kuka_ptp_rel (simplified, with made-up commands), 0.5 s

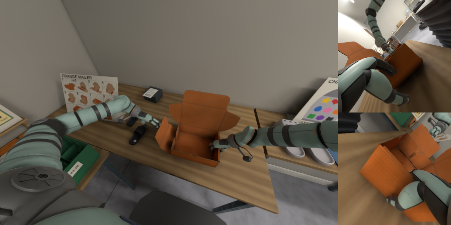R joints 93 41 -127 88 -9 23 71, 447 -100 834, 0 0 -100, -2 100 0, 3, tips 13 31 103, 18 46 104, 3 48 103. L joints 35 67 -43 89 151 -72 -66, 433 254 918, 2 -35 -94, -3 94 -35, 55, tips 13 -7 105, 18 -74 106, 4 -76 105. Torso joints 295. Base. Camera 109 30 1425, 65 25 -71, 33 -94 -2

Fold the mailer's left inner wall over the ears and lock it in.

R: GRIP(0.3)
L: PTP_REL {A1 2.34, A2 -5.97, A3 -1.82, A4 4.33, A5 -6.34, A6 7.93, A7 4.15}
L: GRIP(62.3)
L: SET_thumb({thumb_x 0.0, thumb_y 4.4, thumb_z -0.6})
L: SET_index({index_x -0.1, index_y -1.6, index_z -0.5})
